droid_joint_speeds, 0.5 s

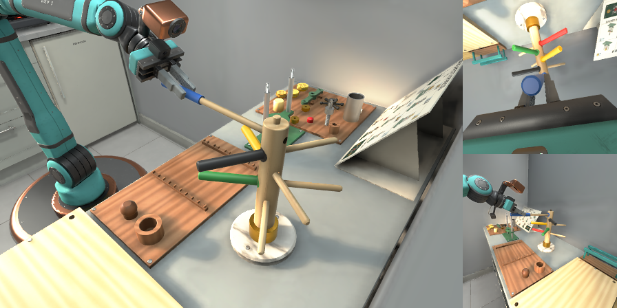R joints -21 -15 111 -29 26 33, 668 180 295, 87 10 -48, -12 99 0, 18. Camera 1182 -145 580, -60 52 -61, 67 74 -2

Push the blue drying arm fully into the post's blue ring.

[-0.02, -0.04, 0.15, -1.06, -0.25, 1.04, 1.00]
